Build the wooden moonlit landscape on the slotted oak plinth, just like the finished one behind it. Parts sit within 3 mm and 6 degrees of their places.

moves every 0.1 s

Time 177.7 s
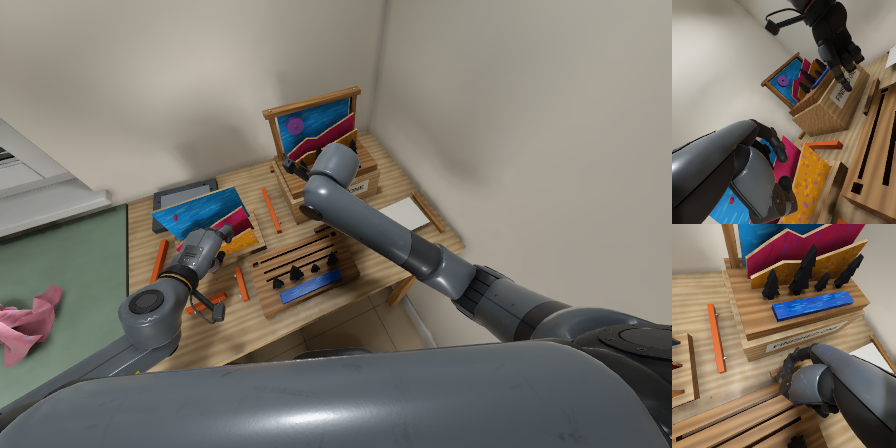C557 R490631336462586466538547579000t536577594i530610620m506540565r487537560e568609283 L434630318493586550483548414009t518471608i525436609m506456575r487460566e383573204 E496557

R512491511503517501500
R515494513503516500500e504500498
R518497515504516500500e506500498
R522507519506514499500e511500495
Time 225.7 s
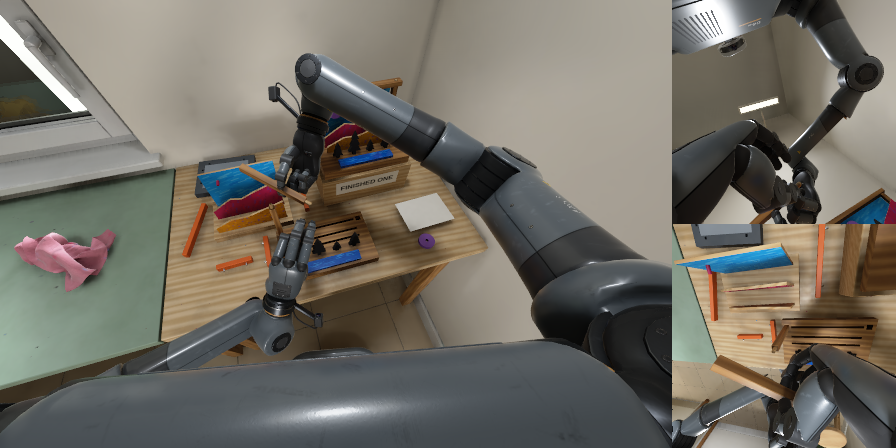C557 R475599331457516411510599513002t517532607i525557609m506545564r486543556e565571315 L487603314521483596489597520029t516476624i526430625m506431624r487460566e400605232 E496557

R521510481494507497500 L500499504
R514507487496505498500
R507504493
hold
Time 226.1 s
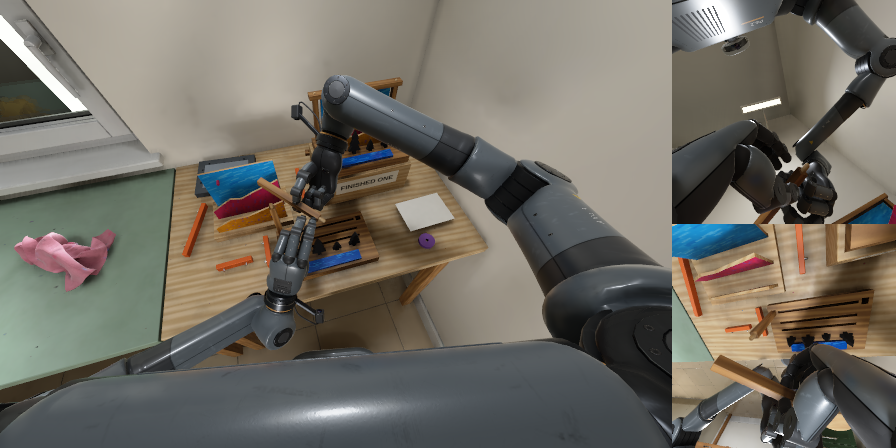C557 R481601325451511414513599505002t517532607i525557609m506545564r486543556e576574311 L487603315522482596490597521029t516476624i526430625m506431624r487460566e400606234 E496557

hold
L500498506499499499500
L502496511497499499500
L503496513
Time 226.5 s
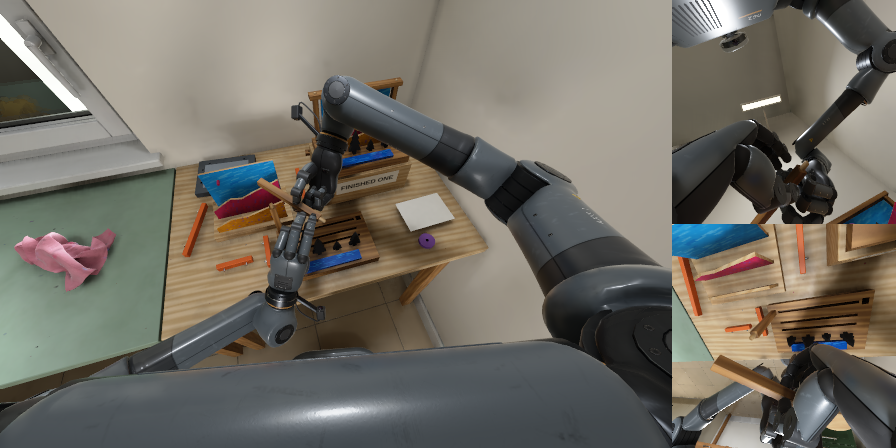C557 R481602325451511414513599505002t517532607i525557609m506545564r486543556e576574311 L487602316521483596491598519029t516476624i526430625m506431624r487460566e401606234 E496557

L503497513
L502499510
L501499506
hold
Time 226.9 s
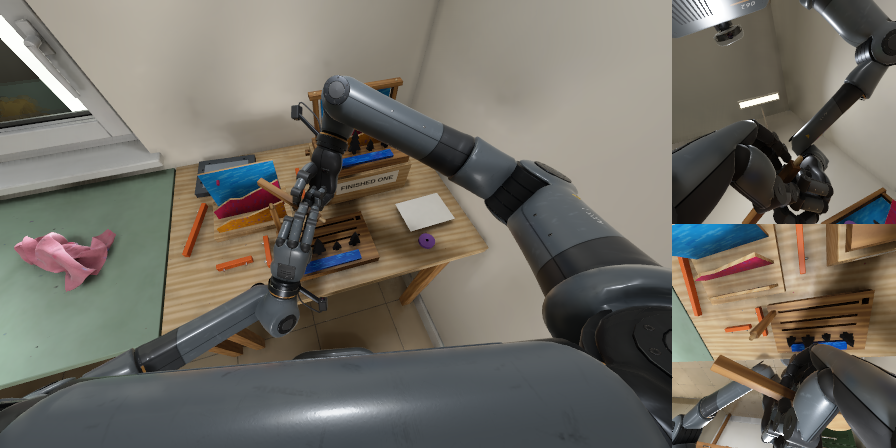C557 R481602325451511414513599505002t517532607i525557609m506545564r486543556e576574311 L488601321521484596491598518029t516476624i526430625m506431624r487460566e402607237 E496557

Rt503508498
Lt500496500i500503500m500502500
Lt500494500i500505500m500504500
Lt500494500m500504500
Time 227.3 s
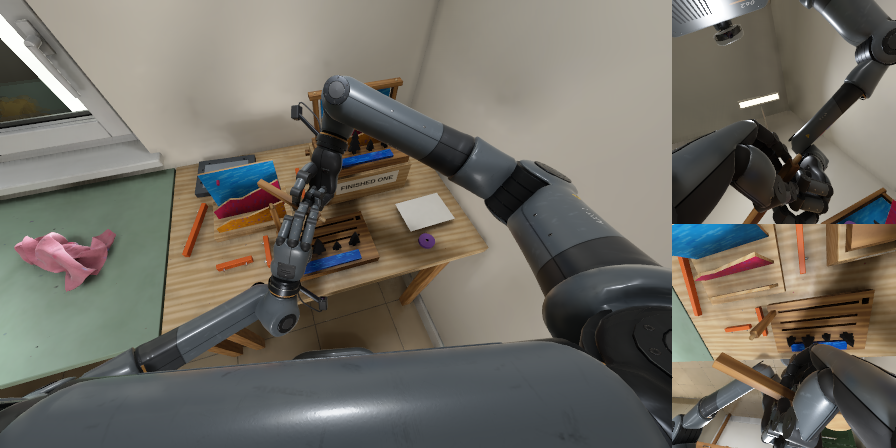C557 R481602325451511414513599505002t518532607i525557609m506545564r486543556e576574311 L488601322521484596491598518024t517473624i525433625m506432624r487460566e402607237 E496557

Lt500495500i500505500m500504500
Lt500495500i500505500m500504500
Lt500495500i500505500m500504500
Lt500495500i500505500m500504500
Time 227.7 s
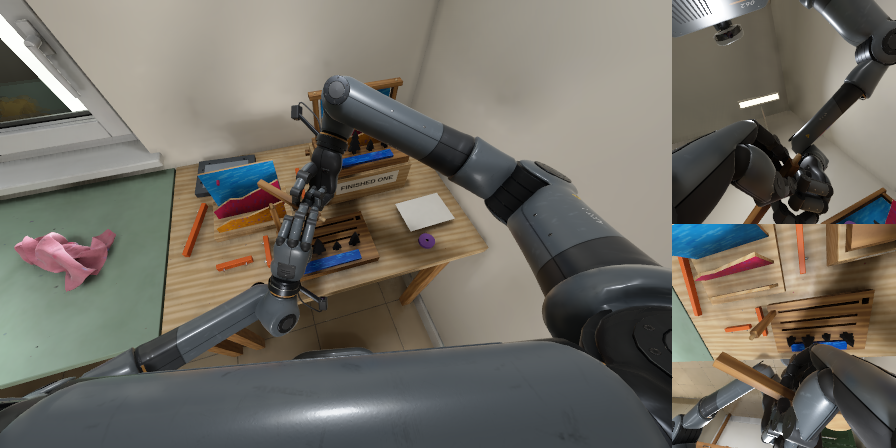C557 R481602325451511414513599505002t518532607i525557609m506545564r486543556e576574311 L488601322521484596491598518013t517467624i525438625m506437624r487460566e402607237 E496557

Lt500500499i500501500m500505501
Lm500505500
Lt500496499i500503499m500500499
Lt501486497i499507498m500503498r500500499
